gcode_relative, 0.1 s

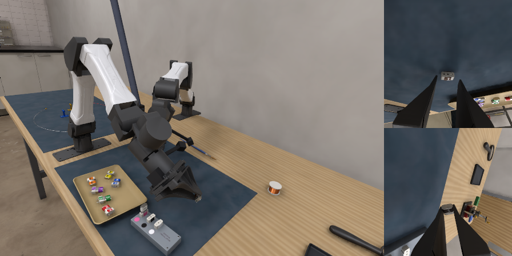R 575 -248 75, 76 20 -62, 51 41 76, 18. L 329 -176 22, -19 -40 -89, 72 -68 15, 36. Camera 813 -586 439, -57 71 -41, 76 65 8

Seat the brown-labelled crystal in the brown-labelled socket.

T1 G91 G1 X0.0 Y0.0 Z0.0 A0.0 B0.0 C0.0 S7.8
T2 G91 G1 X0.3 Y-0.5 Z-0.2 A0.0 B0.0 C0.0 S34.2
